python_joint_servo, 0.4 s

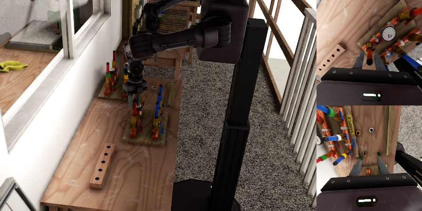R joints 79 73 -97 116 -76 -11 41, 380 -319 256, 0 0 -100, -100 -1 0, 46. L joints 83 26 -113 100 -65 -11 -64, 406 88 189, 0 0 -100, -73 -68 0, 32. Torso joints 934. Base. Camera 188 1592 1097, 6 -86 -51, -99 -10 6
right.servo_j([1.375, 1.273, -1.686, 2.016, -1.319, -0.184, 0.718])
right.gripper.move(0.046)
left.servo_j([1.449, 0.459, -1.975, 1.753, -1.134, -0.194, -1.117])
left.gripper.move(0.032)
torso.move(0.934)
base.move(0.000, 0.000, 0.000)

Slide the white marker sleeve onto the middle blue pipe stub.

right.servo_j([1.345, 1.311, -1.707, 1.987, -1.264, -0.196, 0.644])
left.servo_j([1.510, 0.478, -1.963, 1.814, -1.174, -0.155, -1.076])
